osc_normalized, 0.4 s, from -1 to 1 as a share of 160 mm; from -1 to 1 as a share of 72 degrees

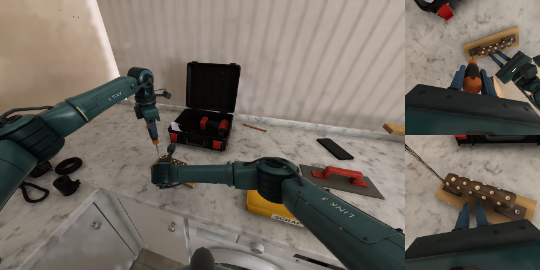R 539 135 34, 67 9 -74, 12 -99 -2, 15. L 602 196 197, 1 0 -100, -87 -50 -1, 33. Base. Head 0 35. Camera 116 0 528, 82 0 -58, 0 -100 0

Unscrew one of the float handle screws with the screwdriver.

[0.000, 0.000, 0.000, 0.000, 0.000, 0.000, 0.74, 0.010, 0.004, 0.000, 0.000, -0.003, -0.714, 1.00, 0.000, 0.000, 0.000, 0.000, 0.000]
